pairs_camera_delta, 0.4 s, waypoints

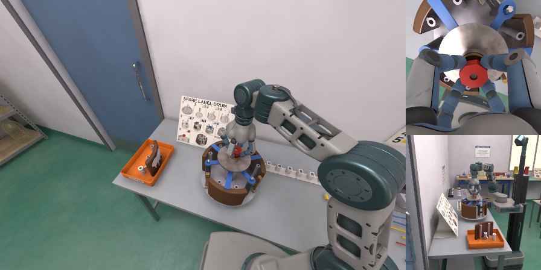R 137 63 612, 0 71 71, 80 43 -43, 40, tips 0 -29 156, 30 0 156, 0 30 157, -29 0 157. Base. Camera 740, 0 -70 -71

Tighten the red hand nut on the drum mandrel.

position x=+0 y=-1 z=-1 rotation rx=+0.1 ry=-12.3 rz=-12.3 grip=+15 thumb thumb_x=+0 thumb_y=-8 thumb_z=+1 index index_x=+8 index_y=+0 index_z=+0 middle middle_x=+0 middle_y=+8 middle_z=+0 ring ring_x=-9 ring_y=+0 ring_z=+0 | base forward=+0 left=+0 turn_left=+0.0
